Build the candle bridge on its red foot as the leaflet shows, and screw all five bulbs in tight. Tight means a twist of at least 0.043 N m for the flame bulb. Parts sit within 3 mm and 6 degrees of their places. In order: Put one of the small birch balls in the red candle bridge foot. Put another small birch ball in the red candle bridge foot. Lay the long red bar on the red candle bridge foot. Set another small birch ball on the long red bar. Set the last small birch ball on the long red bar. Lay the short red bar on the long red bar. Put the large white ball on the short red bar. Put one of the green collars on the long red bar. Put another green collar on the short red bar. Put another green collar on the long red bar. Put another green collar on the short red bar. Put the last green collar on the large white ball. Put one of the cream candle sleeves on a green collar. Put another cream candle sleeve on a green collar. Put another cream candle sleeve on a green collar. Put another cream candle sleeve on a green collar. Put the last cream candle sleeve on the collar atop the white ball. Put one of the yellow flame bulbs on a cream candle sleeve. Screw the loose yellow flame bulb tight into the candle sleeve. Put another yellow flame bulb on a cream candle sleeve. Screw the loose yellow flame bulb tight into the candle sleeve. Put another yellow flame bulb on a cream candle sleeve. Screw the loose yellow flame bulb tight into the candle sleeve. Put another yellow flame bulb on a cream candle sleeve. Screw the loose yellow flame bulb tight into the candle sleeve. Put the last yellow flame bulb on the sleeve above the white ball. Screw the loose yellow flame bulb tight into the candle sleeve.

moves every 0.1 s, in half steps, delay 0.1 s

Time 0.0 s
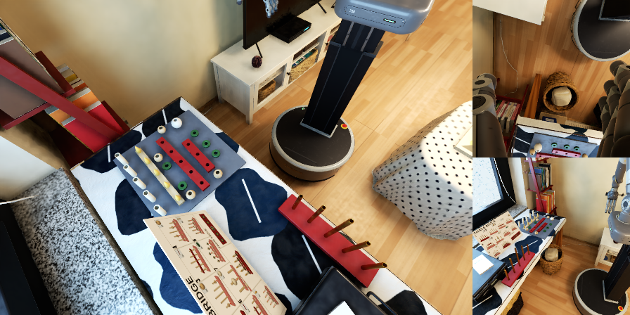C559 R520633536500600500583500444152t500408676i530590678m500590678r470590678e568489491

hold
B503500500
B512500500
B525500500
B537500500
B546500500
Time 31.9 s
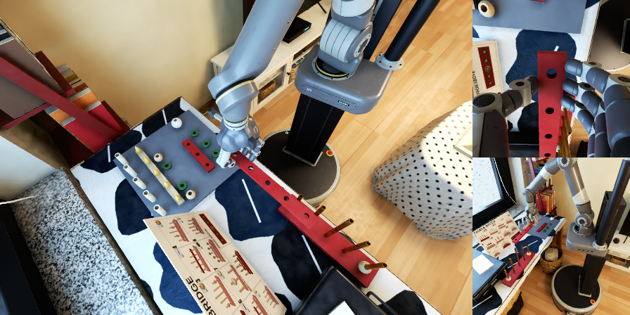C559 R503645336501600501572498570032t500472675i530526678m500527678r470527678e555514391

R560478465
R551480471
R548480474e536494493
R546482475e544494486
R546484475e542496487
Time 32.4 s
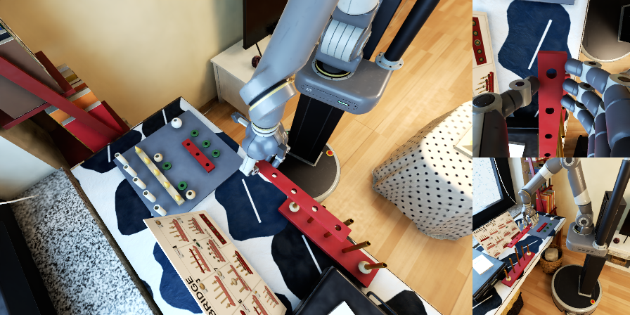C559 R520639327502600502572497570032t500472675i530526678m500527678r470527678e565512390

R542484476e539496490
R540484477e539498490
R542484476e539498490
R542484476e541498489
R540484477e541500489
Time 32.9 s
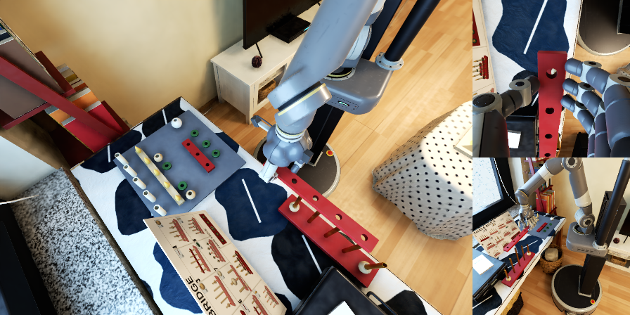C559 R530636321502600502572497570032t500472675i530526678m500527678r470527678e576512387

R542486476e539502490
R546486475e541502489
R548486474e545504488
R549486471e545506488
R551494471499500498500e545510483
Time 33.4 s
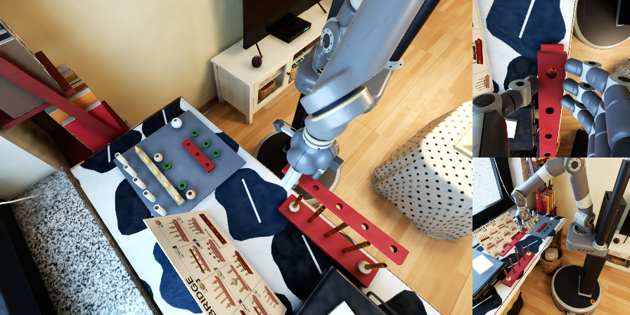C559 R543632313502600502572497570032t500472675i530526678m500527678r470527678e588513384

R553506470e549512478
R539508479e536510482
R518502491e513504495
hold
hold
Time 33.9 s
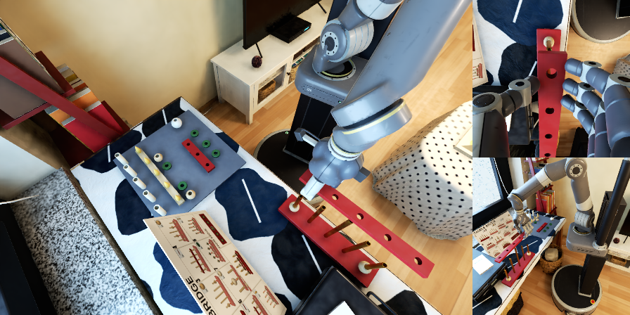C559 R551632309503600502572497570032t500472675i530526678m500527678r470527678e595515380

R497520499e509508484
R497536499e521516469
R497536499e519516472
R500528500497500499500e514512480
R501524502t500526490i500485495e513512484
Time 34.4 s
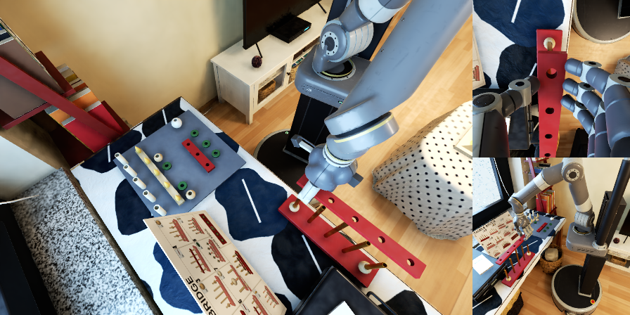C559 R551640309503600502572497570032t500472675i530526678m500527678r470527678e599518374

R499526503e515514482
R500540500e524524468
R500554500e532536454
R500548500e528532460
R500536500e516522473
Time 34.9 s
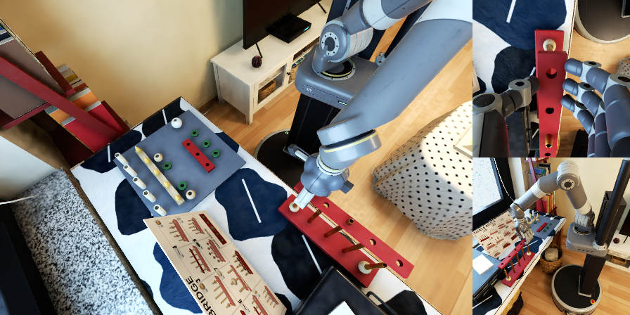C559 R551652309503600502572496570032t500472675i530526678m500527678r470527678e606526364

R499542503
R499556503
R499548498
R500538500
R501556502
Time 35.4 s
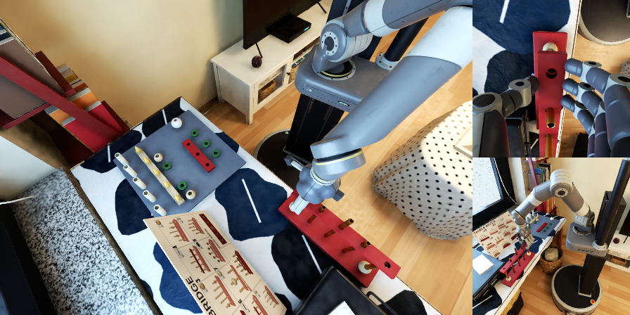C559 R551666309503600501572497570032t500472675i530526678m500527678r470527678e607532356

R500584500
R500596500
R501592502t500520493i500489497m500489497r500487496
R501560502498500501500t500507498i500496499m500496499r500496499
R500524500t500499500i500501500m500501500r500501500
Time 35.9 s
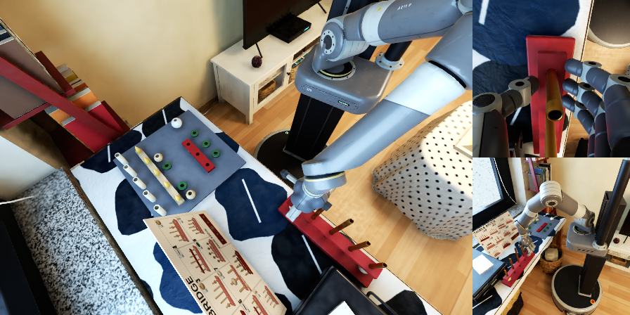C559 R551687309503600502572496569033t500471675i530526678m500527678r470527678e605544344

Rt500498500i500502500m500502500r500502500
R500500500t500497500i500503500m500503500r500503500
Rt500497500i500504500m500504500r500504500
Rt500495500i500505500m500505500r500505500
hold
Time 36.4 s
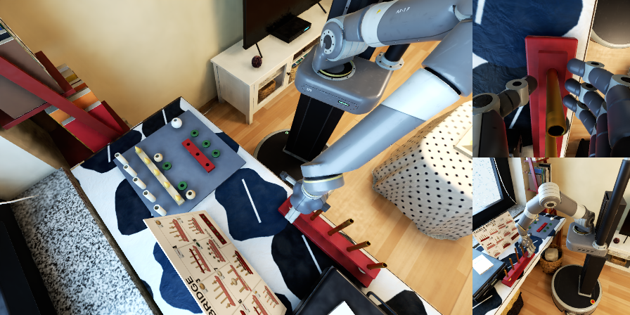C559 R551687309503600501572497570044t500466675i530532678m500533678r470533678e604544344

R498490501r500502500
R498446501501496502500
R494400502503492503500
R481382511503490503500
R459390517504492505500
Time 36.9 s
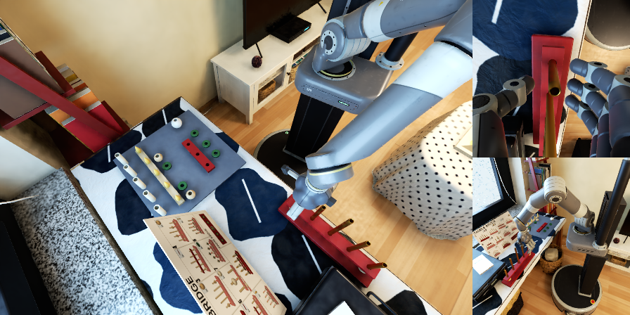C559 R549669309501600502568498573047t500464675i530534678m500534678r470534678e606534354

R431416527506492504500
R408448538505492502500
R393486544503492503500
R386514544504490505500
R387530540504490505500
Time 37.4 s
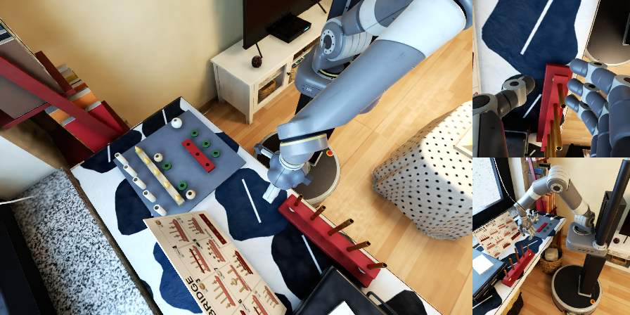C559 R524658320497600505562498578047t500464675i530534678m500534678r470534678e594530355

R387534535502492506500e424524466
R385534530502492506500
R385534523502492506500
R384534515500492506500
R384534509500492506500
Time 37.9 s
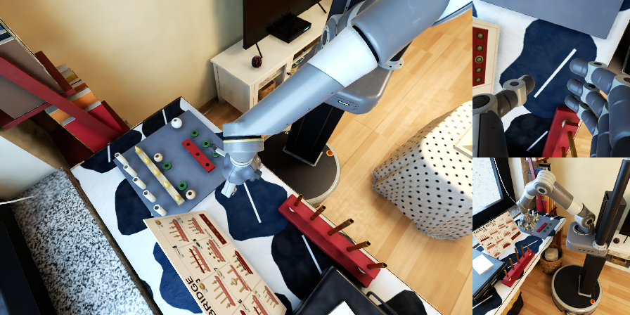C559 R492668327493600507556498583047t500464675i530534678m500534678r470534678e572540345

R382534503500492506500
R382536499500492504500
R383538496500492506500
R387540495500492506500
R408546493500492504500
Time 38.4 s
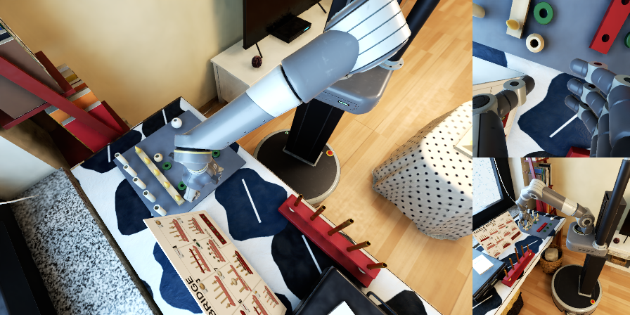C559 R459679327489599508549498587047t500464675i530534678m500534678r470534678e548557340

R432548495498492505500
R464530496498496505500
hold
R500496496
hold
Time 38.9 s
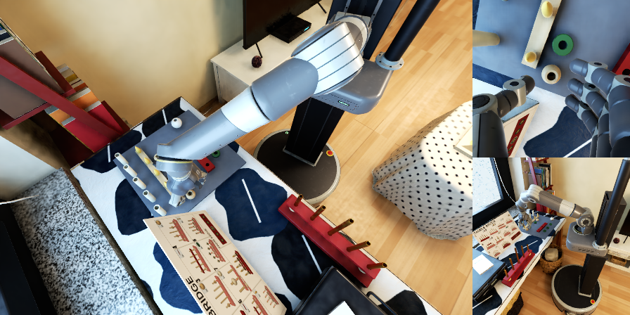C559 R450685326487599507546500589047t500464675i530534678m500534678r470534678e541565340

R500506500500498500500
R500530500501490502500
R499554498499482503500
R500552500499486503500
R500534500t500503500i500496500m500496500r500495500
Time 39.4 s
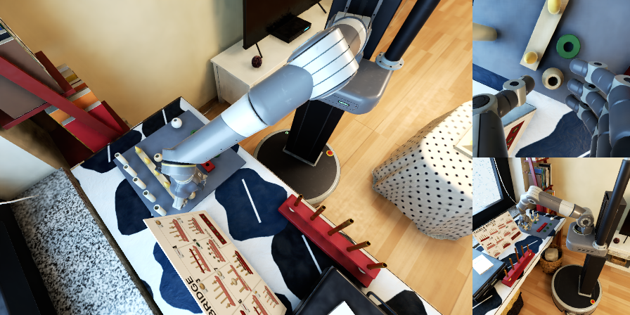C559 R450694326485599506538500593047t500464675i530534678m500534678r470534678e538568339

R502516499t500511500i500488500m500488500r500488500
R500506500m500488500r500488500
Rt500511500i500489500m500489500r500494500
Rt500499500i500495500m500499500r500494500
Rt500501500i500501500m500498499r500499500
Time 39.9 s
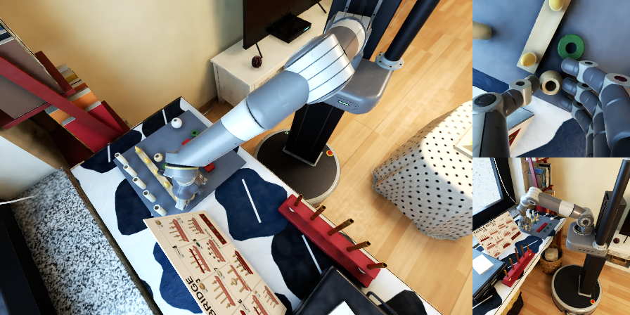C559 R450696326485599506538501593030t500472676i530520678m500526679r470522678e538569339

Rt500504498i500501499m500496498r500498499
R500500500t500508498i500499499m500494498r500498499
R500490500
R502472499500494500500
R512440498500468500500m500493499
R524416495500440500500i500499500m500492498
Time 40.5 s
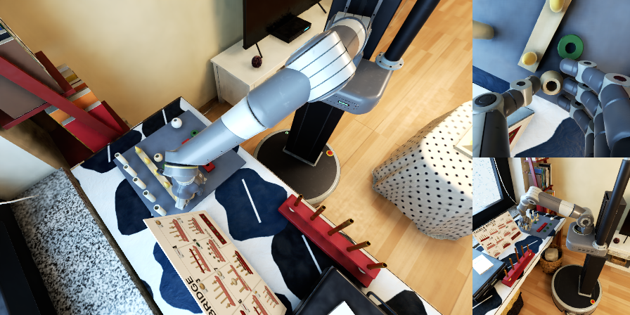C559 R451690326484599504528501596030t500473676i530520677m500527679r470520677e540563341

R542412493502428499500r500499500
R560422489502426499500
R572432482502426499500
R579440482502428499500
R584450480501428497500
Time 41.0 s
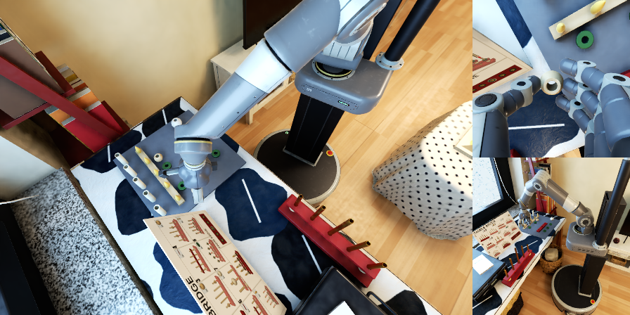C559 R468669322484598493459500591030t500473676i530519677m500527679r470519677e548537356

R588458478501426497500
R590462478501426497500
R590464479501426497500
R590464479502428499500
R590464478502428499500
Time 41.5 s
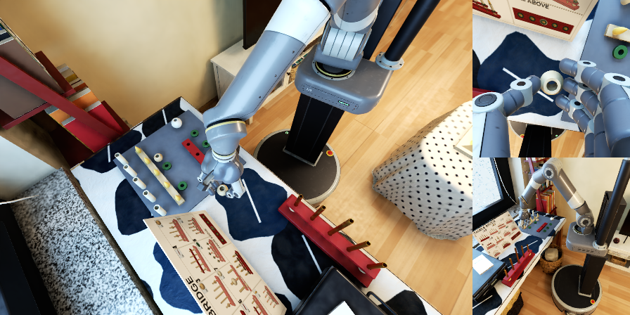C559 R490659317491599486412499548030t500473676i530519677m500527679r470519677e556523371

R591464475501426497500
R592466477501426497500
R590466478501426497500
R590464478501428497500
R589464476501428497500
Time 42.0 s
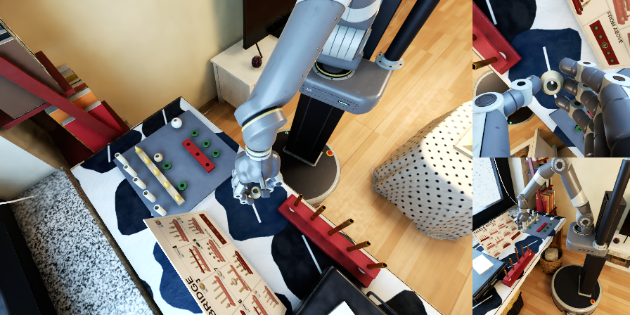C559 R518648310503599484404498472030t500473676i530519677m500527679r470519677e562516381

R591466475501426497500
R591466475501426497500
R591466475502428499500
R593468474502428499500
R591474475501428497500
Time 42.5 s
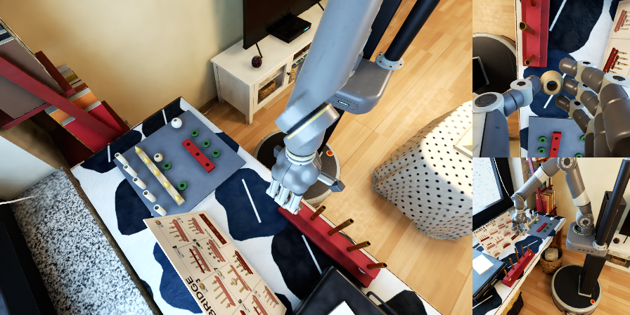C559 R541639304511599490440498420030t500473676i530519677m500527679r470519677e567513384

R580490479501436497500
R562502484502448499500
R537506491502470499500
hold
R498500501499500498500
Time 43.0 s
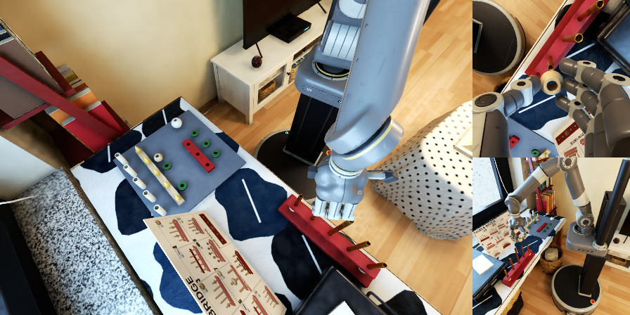C559 R558638300514599498483500402030t500473676i530519677m500527679r470519677e568514381

hold
R500500500
R502502499
R506518500
R509534501499502498500
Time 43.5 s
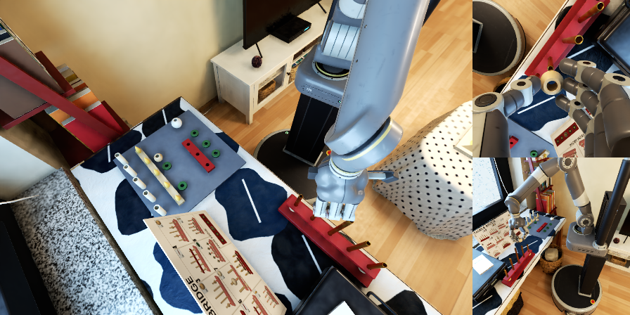C559 R558639300515599497482500402030t500473676i530519677m500527679r470519677e568515380

R506542500
R502538499
R500532500
R500526500
R498524501m500490498
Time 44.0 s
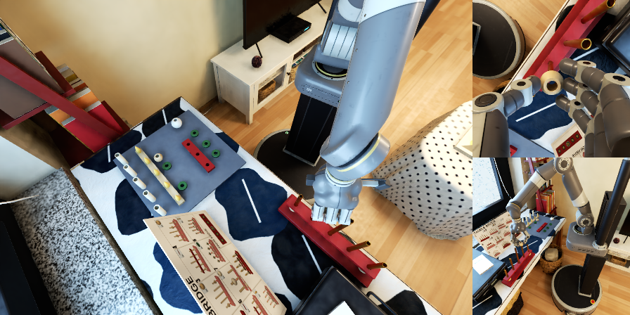C559 R559649299516599497481500402030t500474676i530519677m500527679r470519677e566518376

R499528503
R500550500
R500574500
R500586500
R500584500
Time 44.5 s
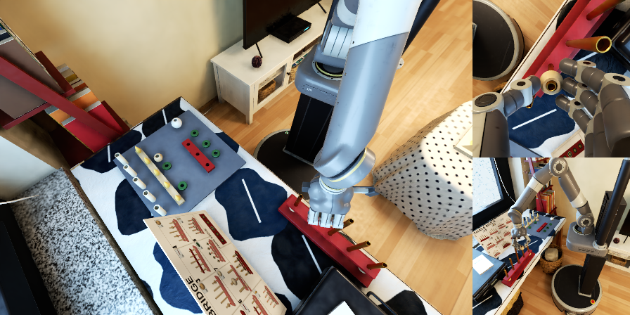C559 R559665300516599497481500402029t500473676i530519677m500526679r470519677e562524367

R500582500
R500578500t500504499m500493498
R500552500t500501500m500498499
R500522500t500499500i500501500m500501500r500501500
R499506503t500498500i500503500m500502500r500503500
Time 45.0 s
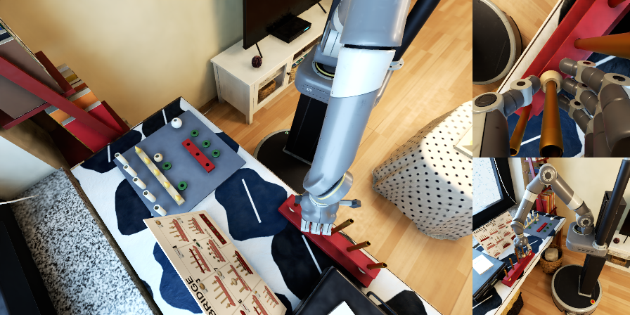C559 R559682299516599497481500402031t500472676i530519677m500527679r470519677e557532357

Rt500497500i500504500m500503500r500504500
R500500500t500496500i500505500m500504500r500505500
Rt500493499i500510500m500507499r500511500
Rt500495500i500509501m500505499
Ri500507501m500502499r500508501
